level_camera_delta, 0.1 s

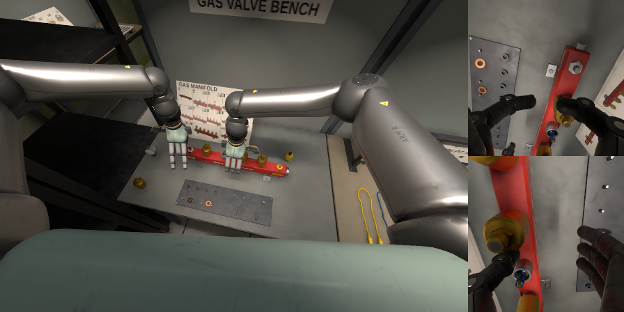R 9 620 369, -1 100 -1, -20 -1 -98, 72, tips 0 -43 145, 23 47 147, 0 47 147, -23 47 146. L -210 568 405, 1 100 0, 4 0 100, 22, tips 0 21 129, 23 -103 129, 0 -19 131, -23 -99 132. Base. Head 2 57. Camera 745, 0 84 54, 100 0 0

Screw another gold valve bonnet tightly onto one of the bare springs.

R525501516500500500510t500490500i500500500m500500500r500500500 L503499500500500500501t500500500i500499500m500500500r500496496 B500500500
